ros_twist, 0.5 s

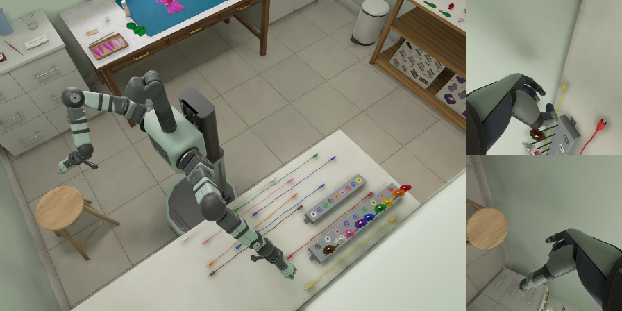R 485 -336 168, 0 -64 -77, 100 0 1, 61, tips 13 -11 103, 13 89 104, 5 36 63, -9 34 55. L 39 733 136, -49 11 -87, -24 -97 1, 12, tips 15 -22 90, 14 -56 92, 5 -36 62, -8 -34 56. Base. Camera 380 807 1570, -33 -39 -86, -73 68 -3

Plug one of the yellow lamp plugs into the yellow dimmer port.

right_twist: {linear: {x: 0.000, y: 0.000, z: 0.000}, angular: {x: 0.00, y: 0.00, z: 0.00}}
right_gripper: {position: 0.061}
right_thumb: {thumb_x: 0.000, thumb_y: 0.000, thumb_z: 0.000}
right_index: {index_x: 0.000, index_y: 0.000, index_z: 0.000}
right_middle: {middle_x: 0.000, middle_y: 0.000, middle_z: 0.000}
right_ring: {ring_x: 0.000, ring_y: 0.000, ring_z: 0.000}
left_twist: {linear: {x: -0.102, y: 0.087, z: -0.020}, angular: {x: 0.00, y: 0.00, z: 0.23}}
left_gripper: {position: 0.012}
left_thumb: {thumb_x: 0.000, thumb_y: 0.000, thumb_z: 0.000}
left_index: {index_x: 0.000, index_y: 0.000, index_z: 0.000}
left_middle: {middle_x: 0.000, middle_y: 0.000, middle_z: 0.000}
left_ring: {ring_x: 0.000, ring_y: 0.000, ring_z: 0.000}
cmd_vel: {linear: {x: 0.000, y: 0.000}, angular: {z: 0.000}}
